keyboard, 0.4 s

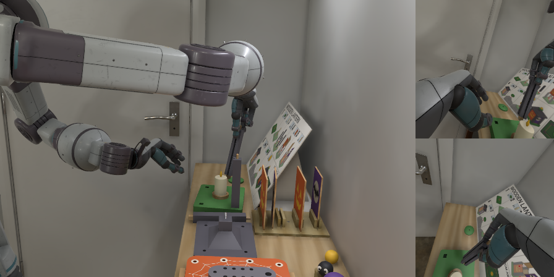R 115 365 1369, -15 98 -10, 50 16 85, 9, tips 22 37 153, 24 77 154, 9 56 78. L -87 468 1330, 78 56 28, 11 32 -94, 34, tips 21 -31 153, 30 -85 155, 6 -85 154. Base. Camera 1414, 1 27 96, 100 -2 0

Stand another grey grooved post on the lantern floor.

R> d6 f15 s4 i5 q14 l6 x9
